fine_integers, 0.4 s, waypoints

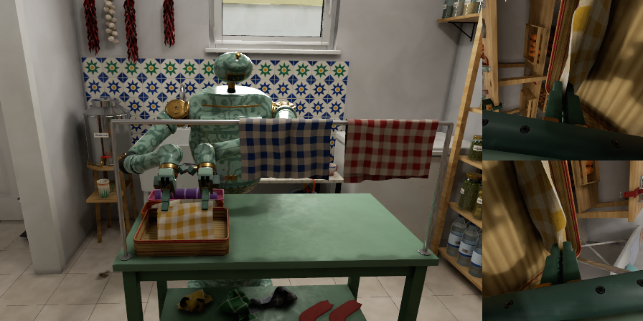R 591 -223 111, 75 0 -66, 66 1 75, 4. L 592 -93 115, 76 0 -66, -66 0 -76, 4. Base. Camera 1602 -26 596, -95 5 -30, 4 100 2
59114,-22346,11131,17020,17263,7752,360,59150,-9297,11513,-17175,17117,-7855,385,0,0,0

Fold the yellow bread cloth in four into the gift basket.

56303,-22677,9763,17606,17647,7027,368,56435,-8857,10073,-17628,17564,-7087,420,-7,-11,0
